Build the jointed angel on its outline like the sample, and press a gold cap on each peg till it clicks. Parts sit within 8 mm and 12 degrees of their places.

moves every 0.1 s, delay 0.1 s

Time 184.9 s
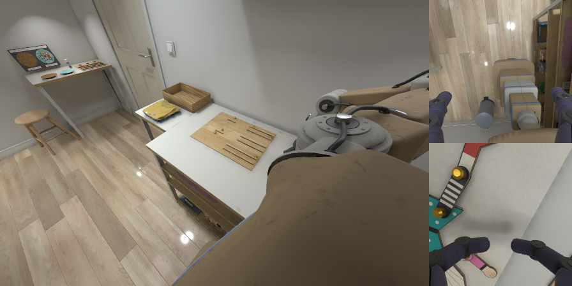C544 R591634356501600500404501527024t500479630i500520631e610533316 L407544263500600500565500576126t500575646i500426647e429476206 E450545

R455498528500504500500
R456499528501504500500
R456499527501504501500
R456498527500504501500
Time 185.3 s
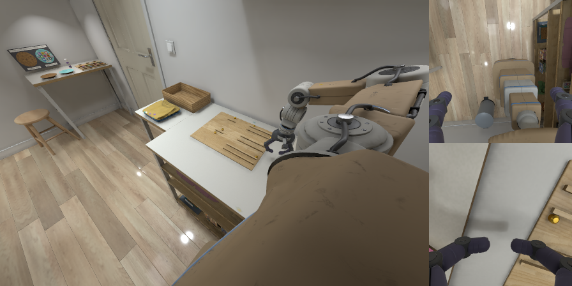C544 R574634368501600500405500533024t500479630i500520631e603537328 L407543263500600500565500576126t500575646i500426647e429476205 E450545

R456498527500504500500
R456498527501504500500
R456498528501504500500
R456498528500504500500
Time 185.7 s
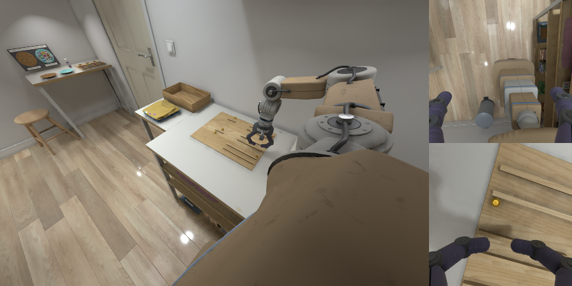C544 R552634382500600500408500539024t500479630i500520631e584542346 L407543263500600500565500576126t500575646i500426647e429476205 E450545

R457498527500504500500e453506524
R456498527501503500500
R455497528502503500500
R457499526501503500500
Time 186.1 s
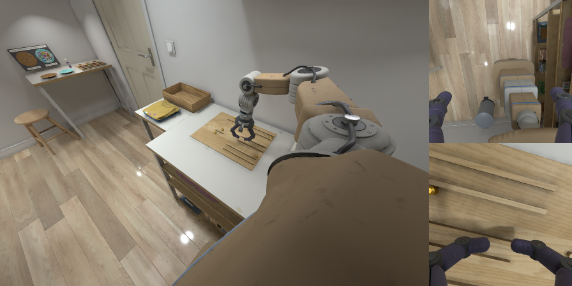C544 R533634394500600500410500544024t500479630i500520631e563545355 L407544262500600500565500576126t500575646i500426647e429476205 E450545

R461499524501503500500e436502510
R469499519e440501504
R478497515501502500500e449502499
R490498506e469503498
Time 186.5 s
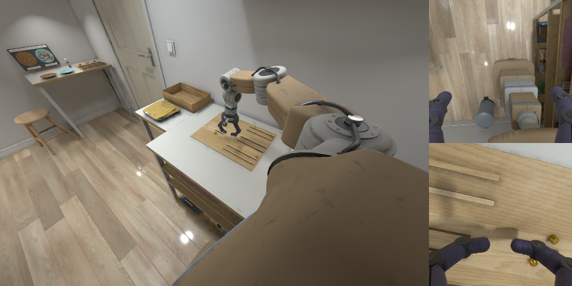C544 R519635403500600499412501547024t500479630i500520631e539546357 L407544262500600500565500576126t500575646i500426647e429476205 E450545

Re489503499
R501498498501500500500
hold
hold
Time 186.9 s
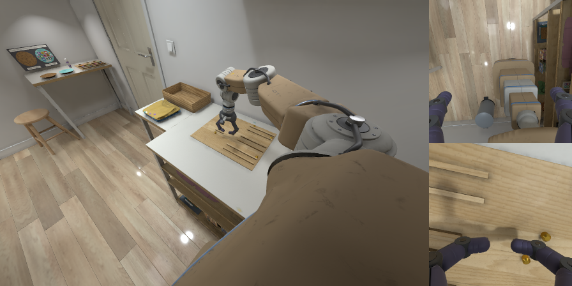C544 R519634405500600500412500548024t500479630i500520631e537546357 L407543262500600500565500576126t500575646i500426647e430476205 E450545

B506500500
B515500501
B525501501
B531501501
